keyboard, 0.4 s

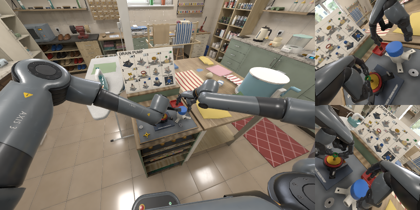R 172 493 479, -1 100 0, -54 0 84, 76, tips 17 1 124, 28 93 125, 6 93 125, -13 40 67. L 31 516 429, 0 100 0, -4 0 -100, 4, tips 17 -33 108, 25 -60 108, 6 -46 63, -14 -43 56. Base. Head -6 46. Camera 620, 0 71 70, 100 0 0

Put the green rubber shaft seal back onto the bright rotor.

R> x1 L> f7 x4
